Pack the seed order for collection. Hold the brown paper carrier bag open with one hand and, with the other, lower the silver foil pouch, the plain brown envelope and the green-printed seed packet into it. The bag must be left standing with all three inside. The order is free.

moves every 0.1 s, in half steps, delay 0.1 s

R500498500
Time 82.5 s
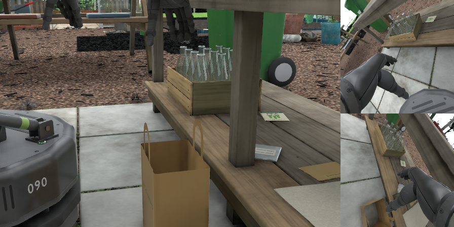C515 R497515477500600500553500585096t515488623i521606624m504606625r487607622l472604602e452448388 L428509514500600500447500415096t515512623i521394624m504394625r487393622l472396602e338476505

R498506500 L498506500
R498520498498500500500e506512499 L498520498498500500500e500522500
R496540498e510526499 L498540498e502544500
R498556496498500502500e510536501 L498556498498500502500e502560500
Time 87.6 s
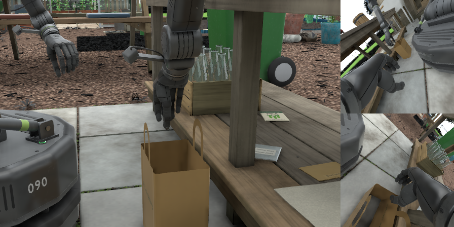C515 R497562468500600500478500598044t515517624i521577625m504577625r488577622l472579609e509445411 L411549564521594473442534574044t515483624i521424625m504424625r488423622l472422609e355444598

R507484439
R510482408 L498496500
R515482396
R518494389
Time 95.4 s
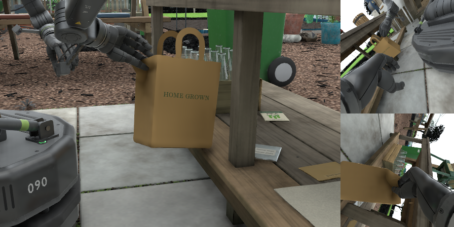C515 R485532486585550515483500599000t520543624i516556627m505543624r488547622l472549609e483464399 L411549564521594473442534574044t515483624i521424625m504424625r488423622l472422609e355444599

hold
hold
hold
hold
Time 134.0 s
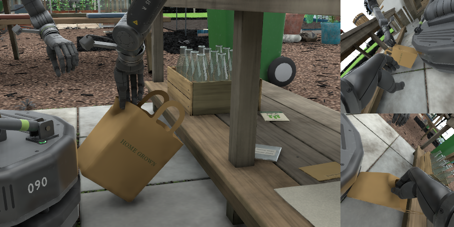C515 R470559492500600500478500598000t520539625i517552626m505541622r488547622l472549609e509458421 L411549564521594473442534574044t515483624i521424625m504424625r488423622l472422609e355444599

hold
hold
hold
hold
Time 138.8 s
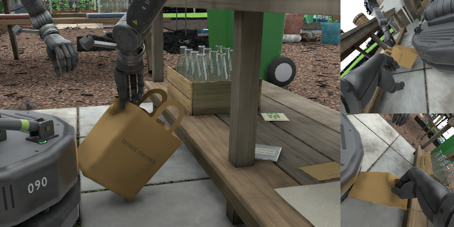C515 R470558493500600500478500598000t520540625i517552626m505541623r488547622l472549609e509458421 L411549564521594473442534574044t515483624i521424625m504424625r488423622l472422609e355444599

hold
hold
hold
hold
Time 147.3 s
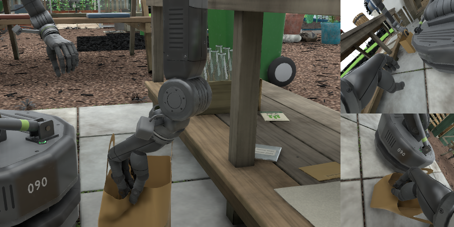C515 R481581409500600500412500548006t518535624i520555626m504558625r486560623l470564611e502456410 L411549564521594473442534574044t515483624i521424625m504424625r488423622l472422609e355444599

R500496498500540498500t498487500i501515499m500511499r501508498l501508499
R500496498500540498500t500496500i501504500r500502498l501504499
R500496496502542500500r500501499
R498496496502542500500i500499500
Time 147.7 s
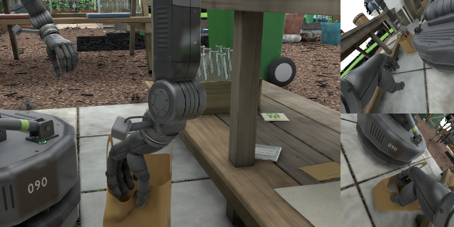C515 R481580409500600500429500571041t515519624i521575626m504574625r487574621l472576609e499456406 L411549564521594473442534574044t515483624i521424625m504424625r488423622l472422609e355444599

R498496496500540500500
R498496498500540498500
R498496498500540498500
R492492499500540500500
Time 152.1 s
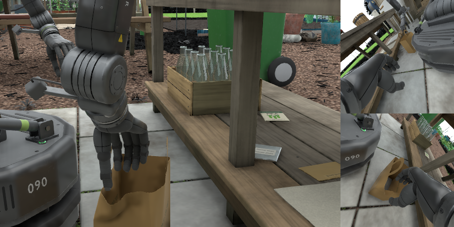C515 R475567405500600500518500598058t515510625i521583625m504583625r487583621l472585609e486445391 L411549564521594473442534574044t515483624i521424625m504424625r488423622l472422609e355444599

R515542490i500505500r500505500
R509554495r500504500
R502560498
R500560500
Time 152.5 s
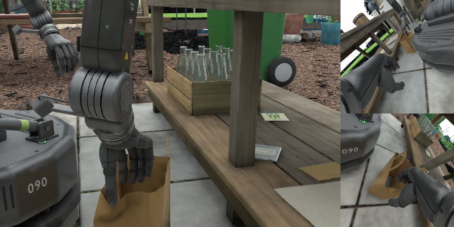C515 R478575403500600500518500598067t515506625i521588625m504588625r487588621l473588609e483452392 L411549564521594473442534574044t515483624i521424625m504424625r488423622l472422609e355444599

R500556500
R500552500
R500542500
R500530500
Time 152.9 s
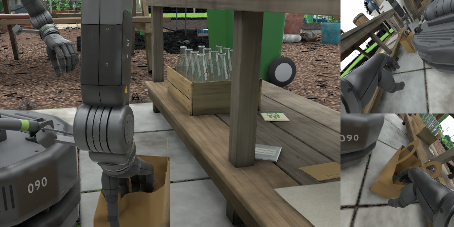C515 R478587403500600500518500598068t515505625i521588625m504588625r487589621l473588609e477465396 L411549564521594473442534574044t515483624i521424625m504424625r488423622l472422609e355444599

R500516500
hold
hold
hold
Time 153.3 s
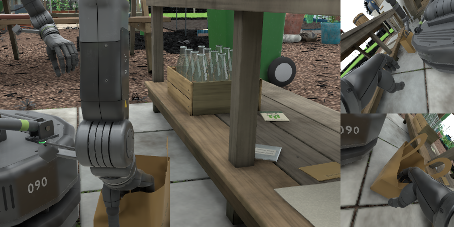C515 R478591404500600500518500598068t515505625i521588625m504588625r487589621l473588609e475470398 L411549564521594473442534574044t515483624i521424625m504424625r488423622l472422609e355444599

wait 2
Rt506508500i500494500m500495500r500494500l498499500
Rt504511501i501497501m499497501r498495501l499494501
Rt501511501i502497501m499497501r498497501
Rt499510500i501497501m499497501r498497501l499494501
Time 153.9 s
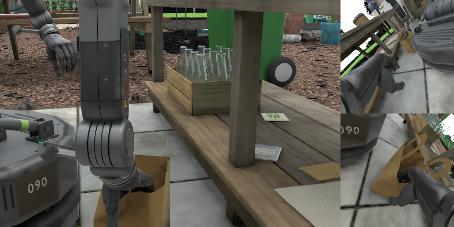C515 R478591403500600500518500598056t519513625i522584626m503585626r486584622l472585610e475470398 L411549564521594473442534574044t515483624i521424625m504424625r488423622l472422609e355444599

Rt500511500i501497501m500497501r499497501l499494501
Rt501510500i500497501m500497501r500496501l499494501
Rt501509500i500497501m500497501r500496500l500494501
Rt501509499i500496500r500495500l500494500
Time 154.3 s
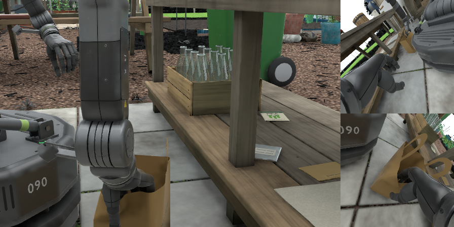C515 R478591403500600500518500598041t519526626i523581627m503582627r485581623l471577611e475470398 L411549564521594473442534574044t515483624i521424625m504424625r488423622l472422609e355444599

Rt501510499i500495500m500497501r500496500l500494500
Rt501509499i499495500m500497501r501496500l500494500
Ri499496500m500496500r501496500l500494500
Ri499496500m500496500r501496500l500494500
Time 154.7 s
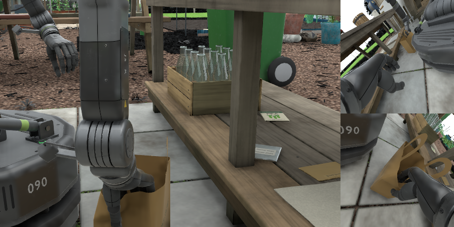C515 R478591403500600500518500598025t520537625i522575627m503578628r486575623l471570611e475470398 L411549564521594473442534574044t515483624i521424625m504424625r488423622l472422609e355444599

Ri500495500m500495500r500496500l500495500
Rm500496500r500496500l501495499
Ri500495499m501495499r500496500l501496499
Ri500495499m501495499r501496500l501497499
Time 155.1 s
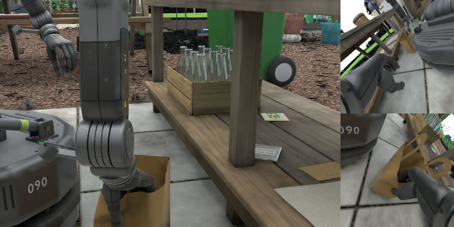C515 R478591403500600500518500598018t520538624i522570627m503572628r486570623l471563611e475470398 L411549564521594473442534574044t515483624i521424625m504424625r488423622l472422609e355444599

Ri500495499m500496499r501496500l501497499
Rt500499500m500496500r501496499l501497499
Ri499497500m500496500r500495499
Ri499497500m500496500r500495499
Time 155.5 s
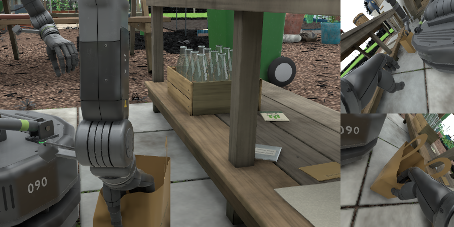C515 R478591403500600500518500598013t520538624i522565626m504567627r487565623l472559609e475470398 L411549564521594473442534574044t515483624i521424625m504424625r488423622l472422609e355444599

Ri500497500m500495499
Ri500496499m500495499r501496499
Ri500496499m500495499
Rr500498500
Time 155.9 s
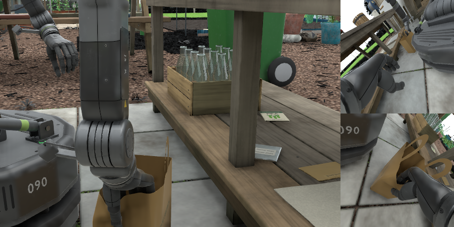C515 R478591403500600500518500598008t520537624i521561626m504561626r487560622l472558609e475470398 L411549564521594473442534574044t515483624i521424625m504424625r488423622l472422609e355444599

hold
hold
hold
hold
hold
hold
hold
hold
hold
hold
hold
hold
hold
hold
hold
hold
hold
hold
hold
hold
hold
hold
hold
hold
Rt499500500
hold
hold
hold
Rt501500500
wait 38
Rt496510497i500495498m501495498r500496499l502495499
Ri500494498
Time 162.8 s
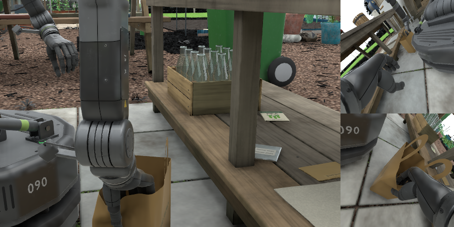C515 R478591403500600500518500598006t520538624i521558625m504558626r487559622l472558609e475470398 L411549564521594473442534574044t515483624i521424625m504424625r488423622l472422609e355444599

Ri500494498r501496499
Ri500494498m500496499r501497499l501498499
hold
hold
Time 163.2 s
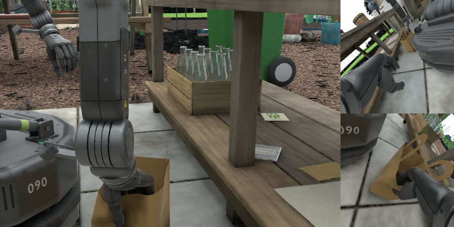C515 R478591403500600500518500598000t516542623i522556625m504555625r488554620l475553608e475470398 L411549564521594473442534574044t515483624i521424625m504424625r488423622l472422609e355444599

Rl500499499
hold
hold
R500478500m500498499l501499499
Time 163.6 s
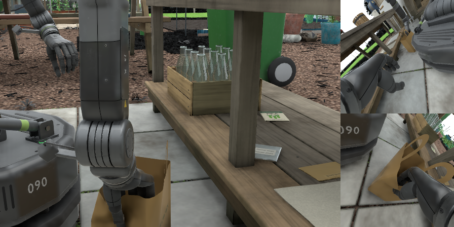C515 R478591403500600500518500598000t516542623i522556624m504554625r488553620l475552607e475470398 L411549564521594473442534574044t515483624i521424625m504424625r488423622l472422609e355444599

R500456500
R502428500i499494498
R500410504e550410476
R501400508502500498500
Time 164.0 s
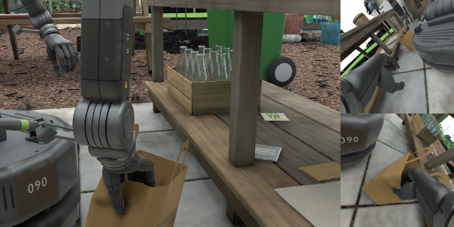C515 R478582404500600499518501598000t516542623i522556625m504553624r488553620l476551606e478461394 L411549564521594473442534574044t515483624i521424625m504424625r488423622l472422609e355444599

R500400518502498496500
R498404536499496492500
R496414557499496490500i499494498
R494426571498494486500
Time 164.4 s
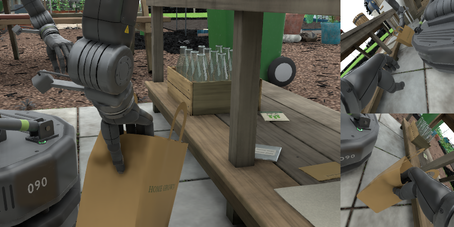C515 R478565407503600499517500599000t516542623i522556625m504553624r488553620l476551606e489442392 L411549564521594473442534574044t515483624i521424625m504424625r488423622l472422609e355444599

R493434581500494482500i499494498e541450522
R493436585500492482500e555468540
R494438587500492482500e569482559
R493444585498492480500i500494498e565496561
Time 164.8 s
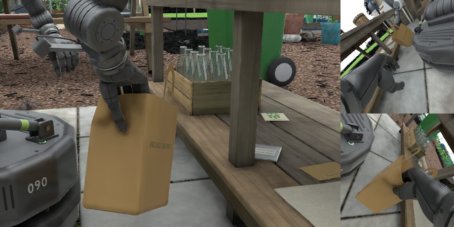C515 R478549425515599498512500599000t516542623i521557625m504553624r488553620l476551606e498431397 L411549564521594474442534574044t515483624i521424625m504424625r488423622l472422609e355444598

R494448587497494476500e544502549
R492456593499494470500e511512511
R493468595498494466500e473524475 Le498500502
R491476600500494464500e442542446 Le500502498
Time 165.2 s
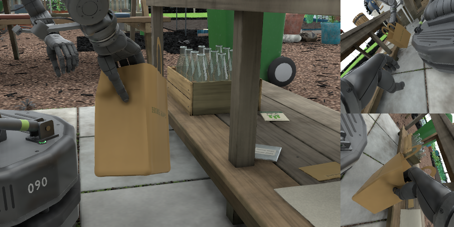C515 R477540443531595497508500600000t516543623i522557625m504554624r488553620l476551606e507431406 L411549564521594473442534574044t515483624i521424625m504424625r488423622l472422609e354444599

R491480602500494462500e421560438
R491484602500494462500e409580444
R493486601498494462500
R495488599498494462500
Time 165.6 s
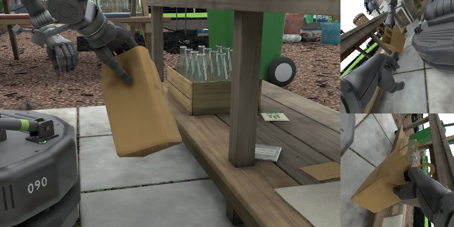C515 R477536463555584498505500600000t516543623i522557625m504554624r488553620l476551606e493442395 L411549564521594474442534574044t515483624i521424625m504424625r488423622l472422609e354444598

R496490593500494460500
R501496578500494462500
R503500566500496464500t501504499
R506504552501496470500
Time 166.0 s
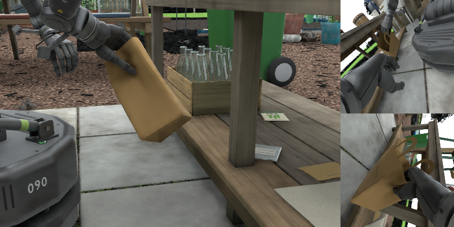C515 R478534481575566498502500600000t516543623i522557625m504553624r488553620l476551606e475463394 L411549564521594473442534574044t515483624i521424625m504424625r488423622l472422609e354444599

R505506542501498474500
R505506530500498478500
R504504522500498484500
R503500512
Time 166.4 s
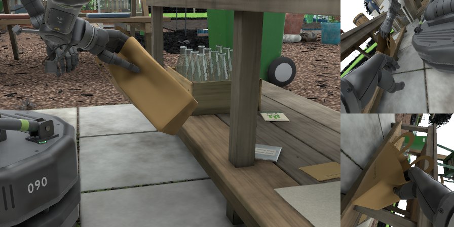C515 R479535489585552499501500600000t516543623i522557625m504553624r488553620l476551606e466475399 L411549564521594473442534574044t515483624i521424625m504424625r488423622l472422609e354444599

hold
R500498500500500500500
hold
hold
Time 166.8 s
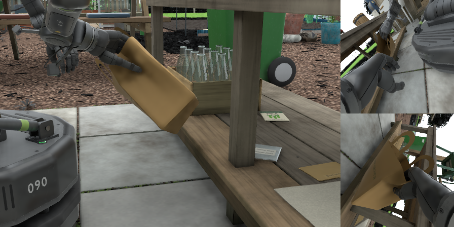C515 R480535490586550500500500600000t516543623i522557625m504553624r488553620l476551606e466476400 L411549564521594473442534574044t515483624i521424625m504424625r488423622l472422609e354444599

hold
hold
hold
hold
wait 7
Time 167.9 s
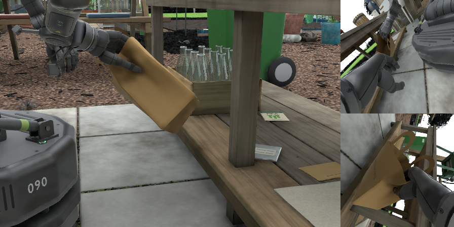C515 R480535490586550500500500600000t516543623i522557625m504553624r488553620l476551606e466476400 L411549564521594473442534574044t515483624i521424625m504424625r488423622l472422609e354444599

hold
hold
hold
hold
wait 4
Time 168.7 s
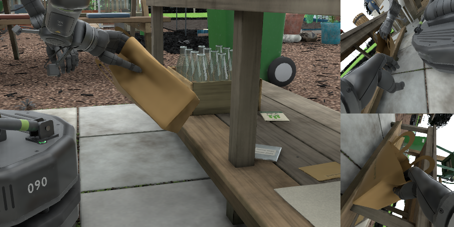C515 R480535490586550500500500600000t516543623i522557625m504553624r488553620l476551606e466476400 L411549564521594473442534574044t515483624i521424625m504424625r488423622l472422609e354444599

hold
hold
hold
hold
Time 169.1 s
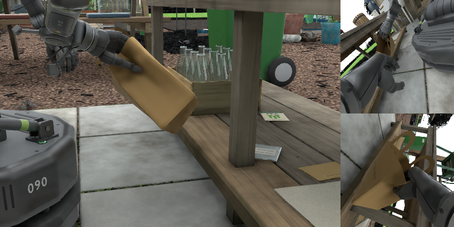C515 R480535490586550500500500600000t516543623i522557626m504553624r488553620l476551606e466476400 L411549564521594473442534574044t515483624i521424625m504424625r488423622l472422609e354444599

Ri499494498
hold
hold
Ri499494498
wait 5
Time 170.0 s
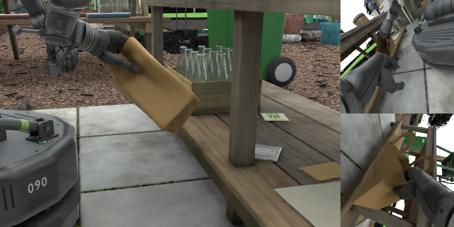C515 R480535490586550500500500600000t516544623i522557626m504553624r488553620l476551606e466476400 L411549564521594473442534574044t515483624i521424625m504424625r488423622l472422609e354444599

hold
hold
hold
hold
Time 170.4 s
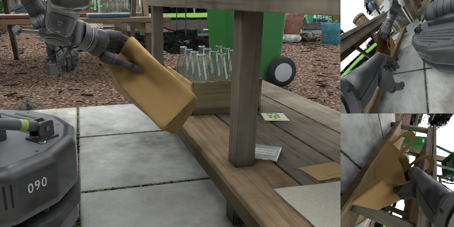C515 R480535490586550500500500600000t516543623i522557626m504553624r488553620l476551606e466476400 L411549564521594473442534574044t515483624i521424625m504424625r488423622l472422609e354444599

hold
hold
hold
hold
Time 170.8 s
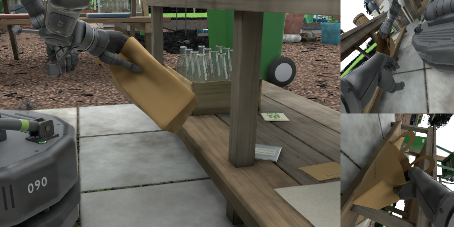C515 R480535490586550500500500600000t516543623i522557626m504553624r488553620l476551606e466476400 L411549564521594473442534574044t515483624i521424625m504424625r488423622l472422609e354444599

hold
hold
hold
hold
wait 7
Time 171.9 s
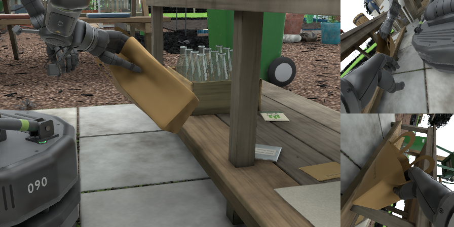C515 R480535490586550500500500600000t516543623i522557626m504553624r488553620l476551606e466476400 L411549564521594473442534574044t515483624i521424625m504424625r488423622l472422609e354444599

hold
hold
hold
hold
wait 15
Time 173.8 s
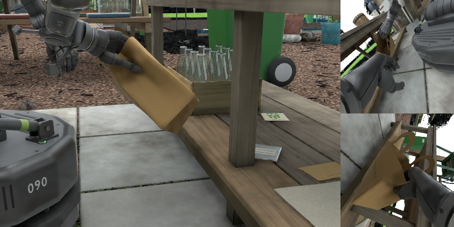C515 R480535490586550500500500600000t516543623i522557626m504553624r488553620l476551606e466476400 L411549564521594473442534574044t515483624i521424625m504424625r488423622l472422609e354444599

hold
hold
hold
hold
hold
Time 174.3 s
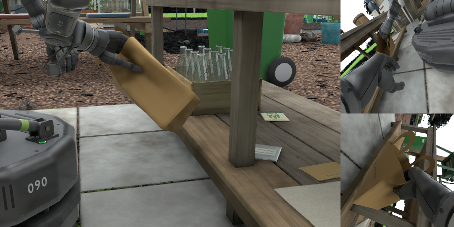C515 R480535490586550500500500600000t516544623i522557626m504553624r488553620l476551606e466476400 L411549564521594473442534574044t515483624i521424625m504424625r488423622l472422609e354444599

hold
hold
hold
hold
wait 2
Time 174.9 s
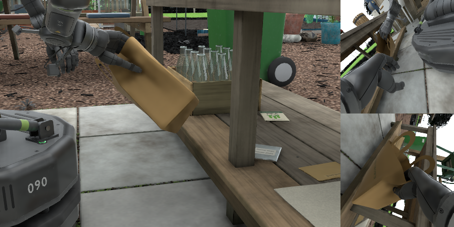C515 R480535490586550500500500600000t516543623i522558626m504553624r488553620l476551606e466476400 L411549564521594473442534574044t515483624i521424625m504424625r488423622l472422609e354444599

hold
hold
hold
hold
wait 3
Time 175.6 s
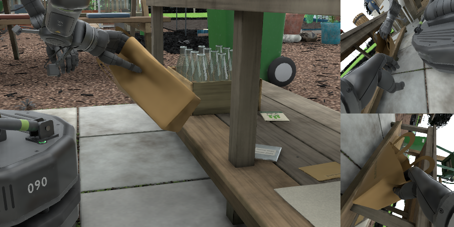C515 R480535490586550500500500600000t516543623i522557626m504553624r488553620l476551606e466476400 L411549564521594473442534574044t515483624i521424625m504424625r488423622l472422609e354444599

hold
hold
hold
hold
hold
